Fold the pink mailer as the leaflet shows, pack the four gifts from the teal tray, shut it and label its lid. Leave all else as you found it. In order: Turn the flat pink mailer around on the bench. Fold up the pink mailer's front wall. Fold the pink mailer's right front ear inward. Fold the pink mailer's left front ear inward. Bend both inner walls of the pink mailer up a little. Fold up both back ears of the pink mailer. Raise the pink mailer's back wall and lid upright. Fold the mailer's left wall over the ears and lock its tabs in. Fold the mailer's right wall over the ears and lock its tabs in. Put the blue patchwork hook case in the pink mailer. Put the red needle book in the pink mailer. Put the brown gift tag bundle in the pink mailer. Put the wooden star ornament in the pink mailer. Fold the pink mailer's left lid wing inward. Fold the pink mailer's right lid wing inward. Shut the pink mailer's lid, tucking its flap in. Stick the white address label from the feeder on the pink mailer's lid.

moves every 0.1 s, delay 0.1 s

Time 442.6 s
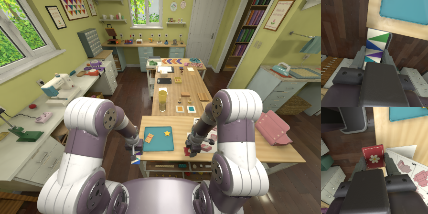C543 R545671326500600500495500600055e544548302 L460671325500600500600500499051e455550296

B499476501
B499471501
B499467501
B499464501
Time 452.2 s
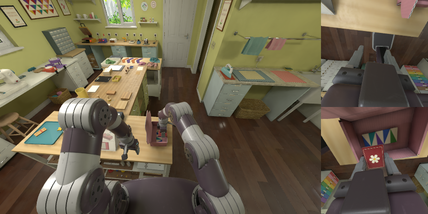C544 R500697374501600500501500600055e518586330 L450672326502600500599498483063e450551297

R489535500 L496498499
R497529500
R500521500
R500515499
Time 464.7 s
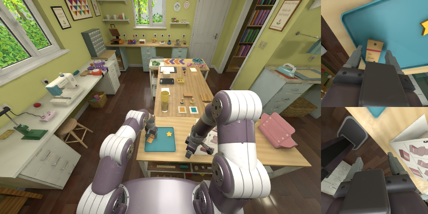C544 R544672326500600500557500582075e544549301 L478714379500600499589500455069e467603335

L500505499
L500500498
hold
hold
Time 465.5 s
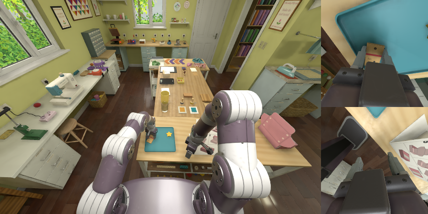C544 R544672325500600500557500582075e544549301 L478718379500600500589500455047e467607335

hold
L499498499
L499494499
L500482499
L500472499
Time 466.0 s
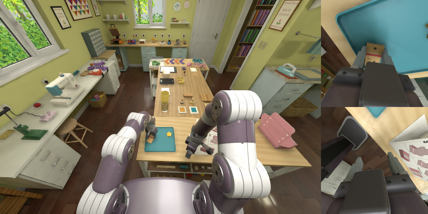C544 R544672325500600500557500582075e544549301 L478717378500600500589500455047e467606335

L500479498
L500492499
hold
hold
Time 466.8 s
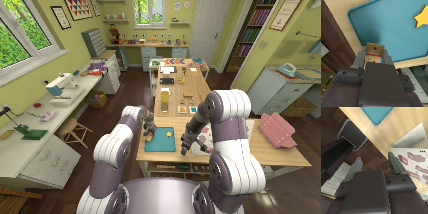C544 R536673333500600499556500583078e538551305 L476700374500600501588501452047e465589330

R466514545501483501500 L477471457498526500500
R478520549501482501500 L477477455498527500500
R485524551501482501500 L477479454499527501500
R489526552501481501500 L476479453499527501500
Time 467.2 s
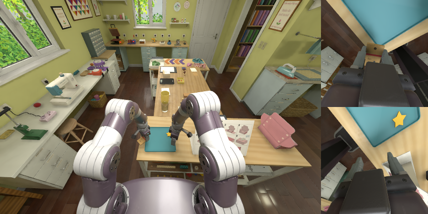C543 R522680353501600499536501593073e530562317 L467686357501600501564500423047e459570319

R490528551501481501500 L476479452499528500500
R491529548502482501500 L476479453499527500500
R494530539502486500500 L479482458499524501500
R498529528502491500500 L483485465498520501500
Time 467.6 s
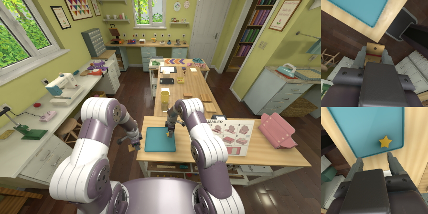C544 R517692375500600498508502600073e527582330 L456677337501600501527501404047e452557305

R500524519502495500500 L487488474499515501500
R501518512 L491492481499510501500
R501509505 L496496489499505500500
L499498496
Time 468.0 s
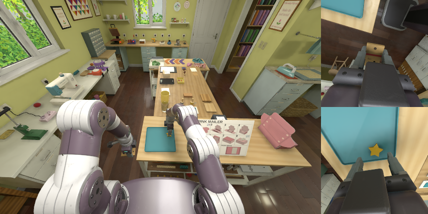C544 R517703384501600499499501600073e527596336 L449672326500600500504500400047e449551296

R500500499
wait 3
L501499499
hold
L501499499
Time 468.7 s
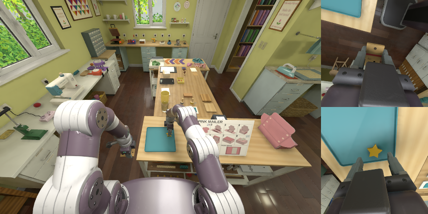C544 R517704385500600500499500600073e527597336 L449672325500600500503500400047e449551295

hold
hold
R502518500500502501505
R504536501500503501500
R503533501500502500497
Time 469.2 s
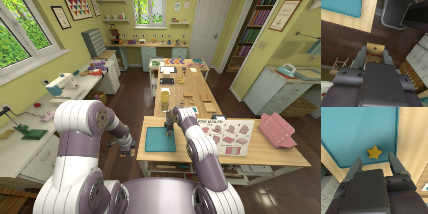C543 R517710385500600500501500600078e527600337 L449672325500600500503500400047e449551295

R501520500
R500509499
R500502499501500500507
hold
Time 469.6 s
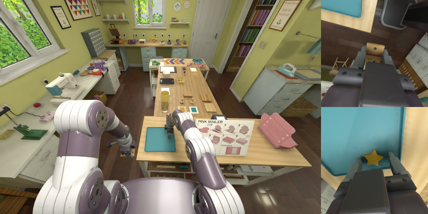C544 R518718385500600500502500600078e527609338 L449672325500600500503500400047e449551295

hold
R501499499500500500460
R501499499500500500460
R500499499500500500463
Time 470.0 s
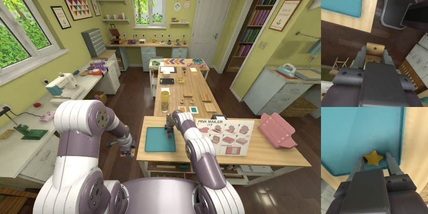C544 R518718385500600500502500600052e527609338 L449672325500600500503500400047e449551295

hold
hold
R500498499
R501494499
R501481498
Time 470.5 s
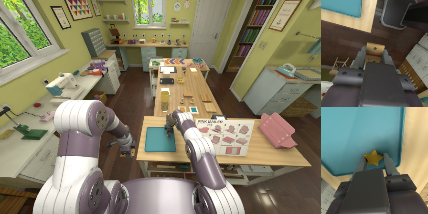C544 R518717385500600500502500600052e527609338 L449672325500600500503500400047e449551295

R500472498
R500479498
hold
hold
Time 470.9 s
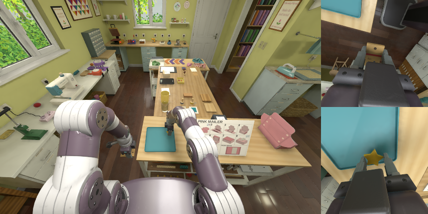C543 R518709385500600500502500600052e527601337 L449672325500600500503500400047e449551295

hold
R500499500
R500495498
R501474488
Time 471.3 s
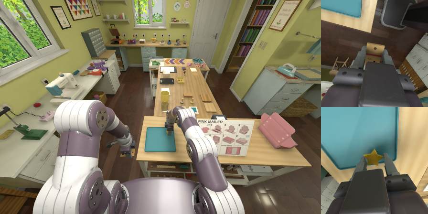C544 R518709385500600500502500600052e527602337 L449672325500600500503500400047e449551295

R502453476
R504450461
R507458451499499500500
R509466446
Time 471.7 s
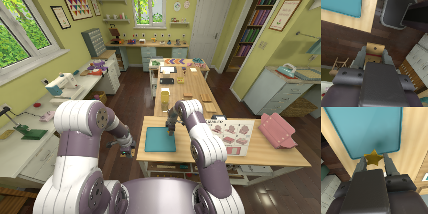C544 R519691373500600502502498600052e528582330 L449672325500600500503500400047e449551295

R511470443
R514472442
R517474443
R528481447498500499500
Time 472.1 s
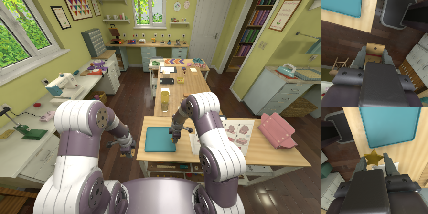C544 R523678349499600502502498600052e531561316 L449672325501600500503500400047e449551295

R539487450
R545491453
R545494458e526485483 Le500500499
R528497474
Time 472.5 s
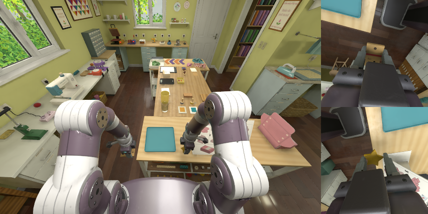C543 R540672328499600501501499600052e540551303 L449672325501600500503500400047e449551296

R509499490
hold
hold
R500499499
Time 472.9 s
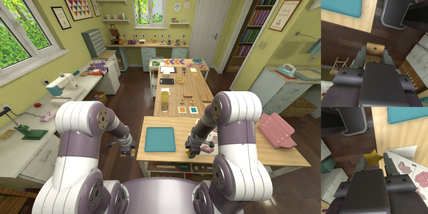C543 R544673324500600500501500600052e544549301 L449673325500600500502500400047e449552295

hold
hold
R501500498
hold
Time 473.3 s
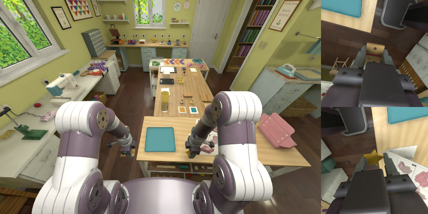C543 R544673324500600500501500600052e544549301 L449672325500600500503500400047e449552296

R500499499
hold
hold
B500499500
B500496500
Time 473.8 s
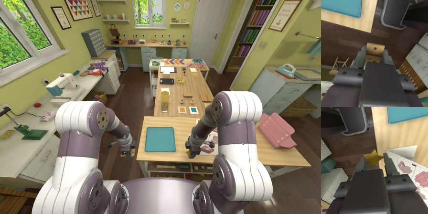C543 R544673324500600500501500600052e544549301 L449673325500600500503500400047e449552296

B500492500
B499488500
B499483500
B499479500
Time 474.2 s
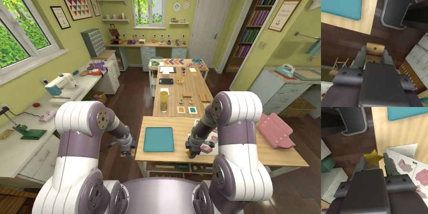C544 R545673324500600500502500600052e544549301 L450673325501600500503500400047e449552295

B498475500
B498471500
B498467501
B498464501
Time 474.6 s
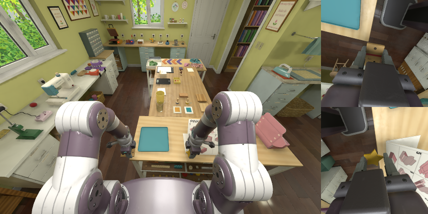C543 R545673324500600500502500600052e543549301 L449673325501600500503500400047e448552296

B498459500
B498456500
B497452500
B497450500
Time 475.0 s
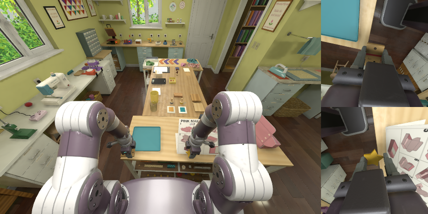C543 R545673324500600500502500600052e542549301 L450673325501600500503500400047e447552296

B497447500
B497444500
B496441501
B496438501
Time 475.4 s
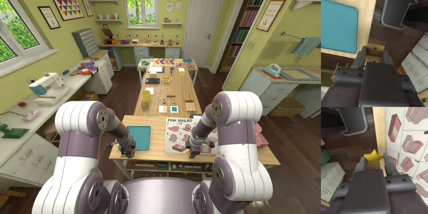C543 R545673324500600500502500600052e541549301 L450673325501600500503500400047e446552296

B497436500
B497434500
B496433500
B496431501
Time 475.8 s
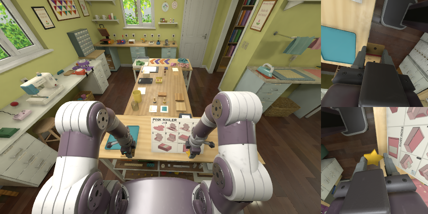C543 R544673324500600500502500600052e540549301 L449673325500600500503500400047e445552296

B496429501
B495429500
B495427500
B496427500
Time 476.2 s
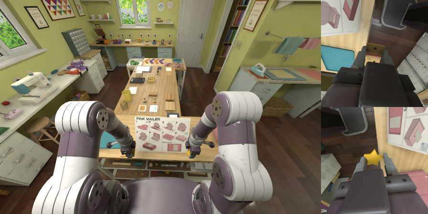C543 R545673324500600500502500600052e540549301 L449673325500600500503500400047e445552296

B496427501
B496427501
B496426500
B496427500
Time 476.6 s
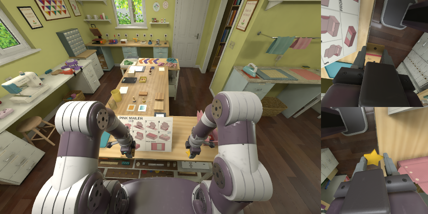C543 R544673324500600500502500600052e540549301 L449673325500600500503500400047e445552296

B496428501
B496428501
B496429500
B496430500
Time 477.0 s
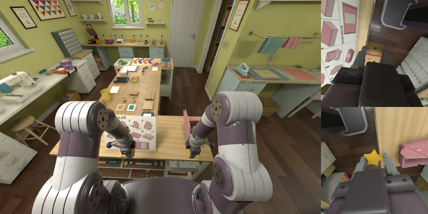C543 R544673324500600500502500600052e540549301 L449673325500600500503500400047e445552296

B496432500
B496434500
B496437501
B496439501
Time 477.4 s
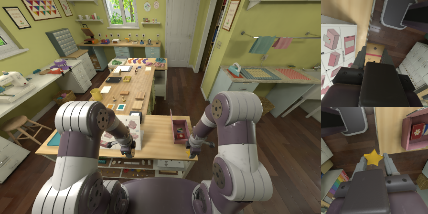C543 R544673324500600500502500600052e540549301 L449672325500600500503500400047e445552296

B497441500
B497444500
B497447500
B497450500
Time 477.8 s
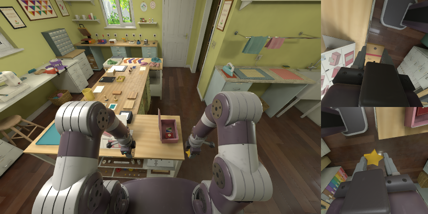C543 R544673324500600500502500600052e541549301 L449672325500600500503500400047e445552296

B497452501
B498456501
B498461500
B498464500
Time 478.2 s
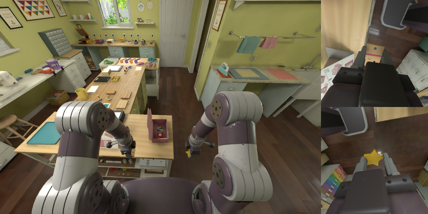C543 R544673324500600500501500600052e541549301 L449672325500600500503500400047e446552296

B498467500
B498471500
B498475500
B499479500
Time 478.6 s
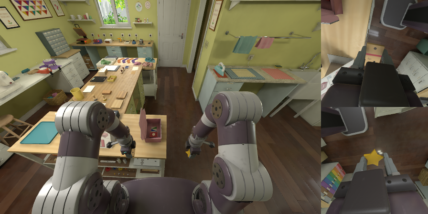C543 R544673324500600500501500600052e542549301 L449672325500600500503500400047e447552296

B499484500
B499488500
B500492500
B500496500
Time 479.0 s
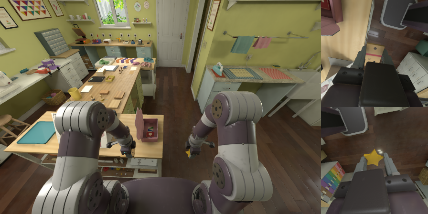C543 R544673324500600500502500600052e543549301 L449672325500600500503500400047e448552296

B500497502
B501494507
B502490514
B503485521
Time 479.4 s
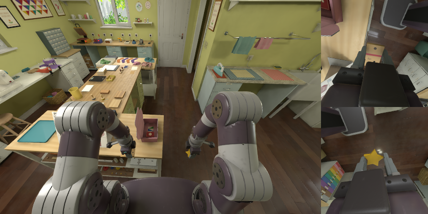C543 R545673324500600500502500600052e545549301 L450673325501600500503500400047e449552296

B504479527
B505474532
B507470538
B508466544
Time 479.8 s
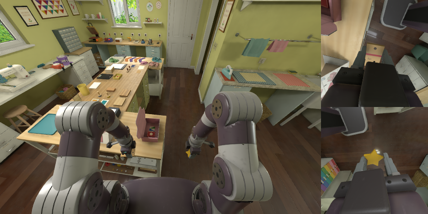C543 R545673324500600500502500600052e543549300 L450673325500600500502500400047e448552296

B509462550
B510458555
B511453560
B511450564
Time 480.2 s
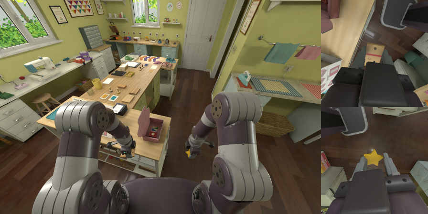C543 R545673324500600500502500600052e543549299 L450673325501600500503500400047e448552296

B512447568
B513446571
B515443574
B515440577
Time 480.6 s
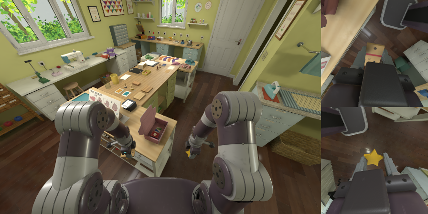C543 R544673324500600500502500600052e542549300 L449672326500600500503500400047e447552297

B516438580
B516437581
B516438581
B516437583
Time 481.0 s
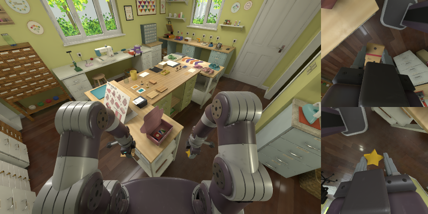C543 R544673324500600500501500600052e542549299 L449672325500600500503500400047e446552297

B516436583
B516436582
B517437582
B516440579
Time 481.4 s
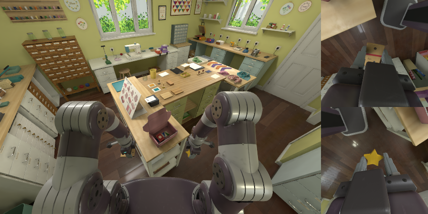C543 R544673324500600500502500600052e542549299 L449672326500600500503500400047e447552297

B515440578
B514442575
B514445571
B513446569
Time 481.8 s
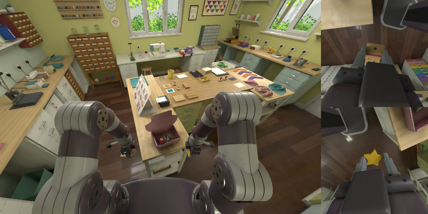C543 R544673324500600500501500600052e542549299 L449672325500600500503500400047e446552297

B512450564
B511454560
B510458555
B509461551
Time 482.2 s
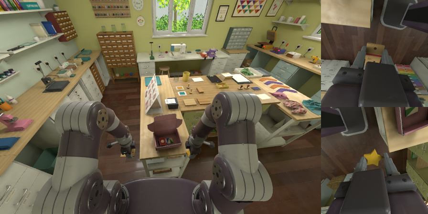C543 R544673324500600500501500600052e542549299 L449672325500600500503500400047e446552296

B508464546
B506469540
B505474534
B504478527
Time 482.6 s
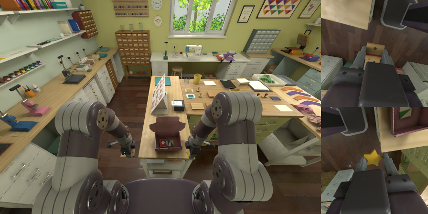C543 R544673324500600500501500600052e542549300 L449672325500600500503500400047e447552296

B504483521
B503489515
B501493509
R498499499
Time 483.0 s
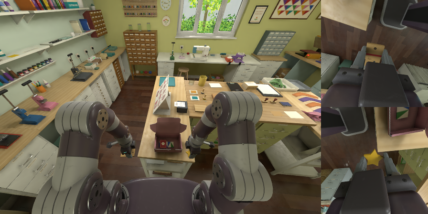C544 R544673324500600500502500600052e543549300 L449672325500600500503500400047e448552295

hold
hold
hold
hold
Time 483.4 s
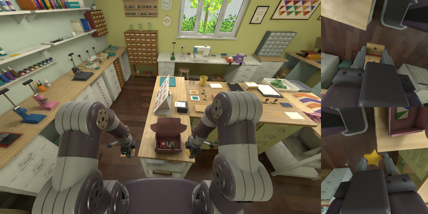C543 R545673324500600500502500600052e544549301 L449673325500600500503500400047e449552296

hold
hold
hold
hold
R500503499e500504500 L500503499e500504500
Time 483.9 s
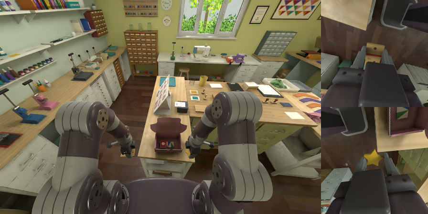C543 R544673324500600500502500600052e544549301 L449673325500600500503500400047e449552296

R500510499e500511500 L500510499e500511500
R500516499e500517499 L500516499e500517499
R500516499e500517499 L500516499e500517499
R500511499e500512499 L500511499e500512499
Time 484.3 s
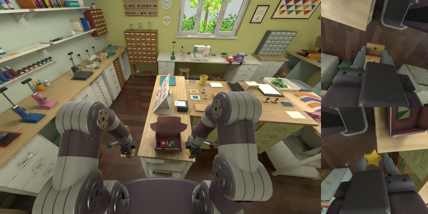C543 R544673324500600500502500600052e544549301 L449673325500600500503500400047e449552296

hold
hold
hold
hold
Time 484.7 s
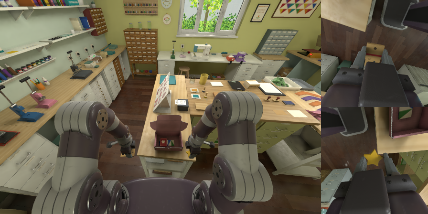C543 R544673324500600500502500600052e544549301 L449672325500600500503500400047e449552295

R485511521
R470522542500501500500
R464525550500502500500
R463525551
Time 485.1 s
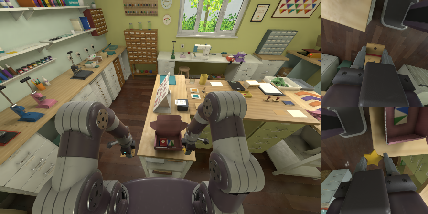C543 R538678333501600499502501600052e539555309 L449672325500600500502500400047e448552296

R463527549
R466529544
R475534531
R485539519
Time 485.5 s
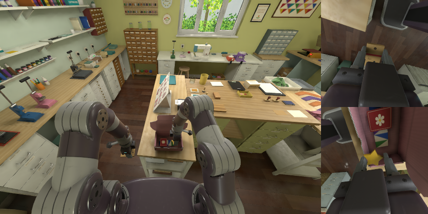C544 R523690354501600498504502600052e529571323 L449673325500600500503500400047e449552295

R493535509
R498526502
R500518499
R501513499
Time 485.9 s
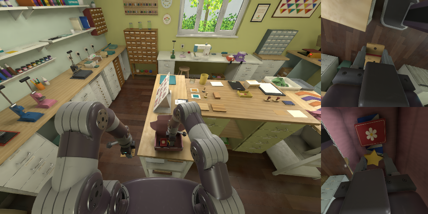C544 R519705359501600499503501600052e526585330 L449673325500600500503500400047e449552295

R501507499
hold
hold
R500500499500500500514
